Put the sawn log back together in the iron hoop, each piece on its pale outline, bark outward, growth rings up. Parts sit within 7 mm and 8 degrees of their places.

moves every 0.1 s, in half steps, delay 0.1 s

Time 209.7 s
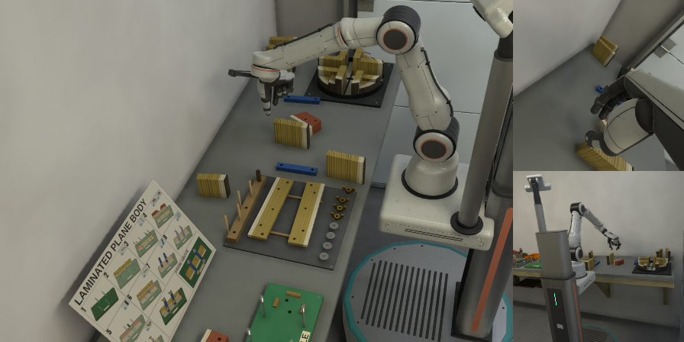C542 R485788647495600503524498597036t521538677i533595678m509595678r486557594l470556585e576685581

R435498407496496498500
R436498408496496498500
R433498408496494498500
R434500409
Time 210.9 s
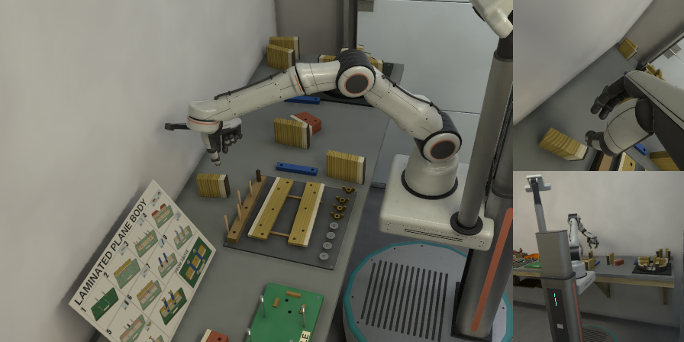C542 R443788587501600501516499599036t521538677i533595678m509595678r486557594l470556585e544707563

R469516458498496501500
R485512479
R495504494
R501498502498500501500
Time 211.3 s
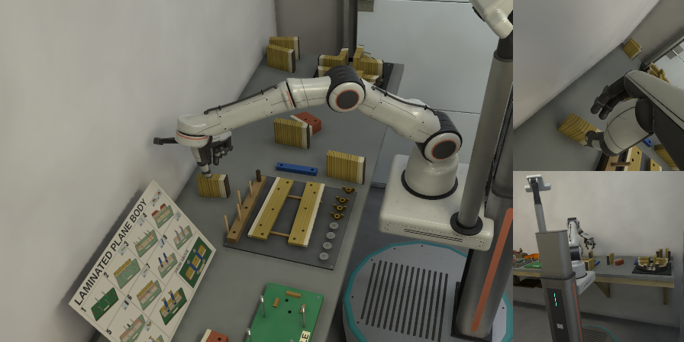C542 R439791581501600501515499599036t521538677i533595678m509595678r486557594l470556585e540712561

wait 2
R503498500
hold
R504498502
R505498504
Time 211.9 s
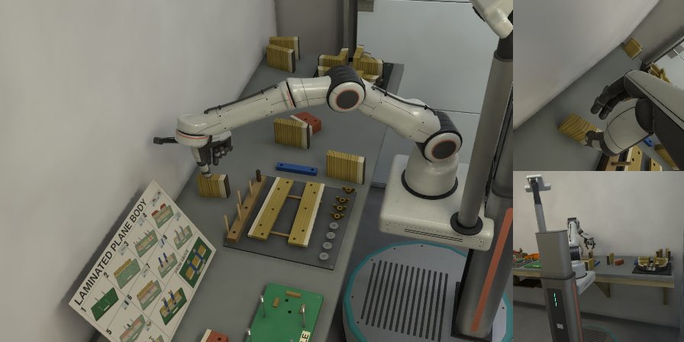C542 R439791581501600501515499599036t521538677i533595678m509595678r486557594l470556585e540712561

hold
hold
hold
R504510502
R504522502
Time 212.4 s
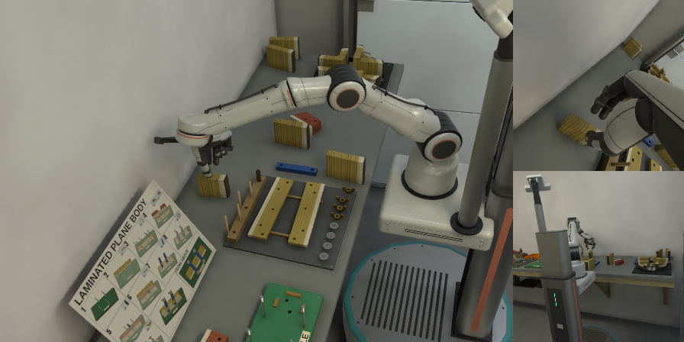C542 R439791581501600501515499599036t521538677i533595678m509595678r486557594l470556585e540712561

R502534503
R501538502
R503536500
R503524500498500501500
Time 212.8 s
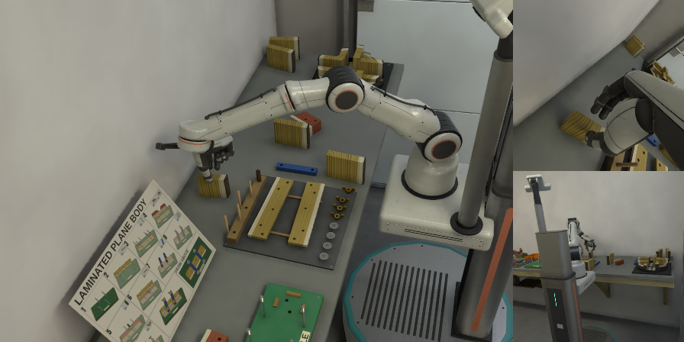C542 R439799582501600501515499599036t521538677i533595678m509595678r486557594l470556585e539714561

R504510502
hold
hold
hold
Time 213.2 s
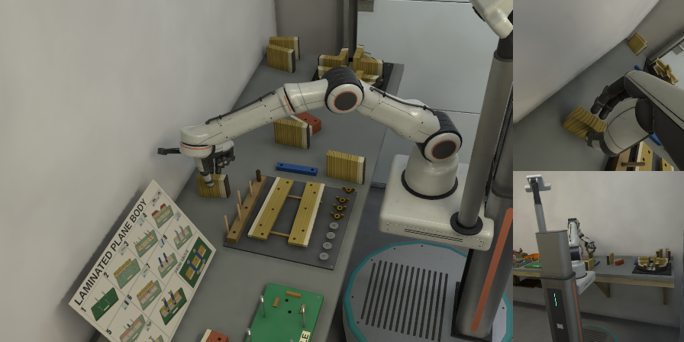C542 R439802582501600500515500599036t521538677i533595678m509595678r486557594l470556585e539713561

Rt500503500i500496500m500497500
Rt500508500i500490500m500491500
Rt500512500i500488500m500489500
Rt500504499i500497499m500498499l500500499
Rt501508497i499498498m500499498r500500497l500500497
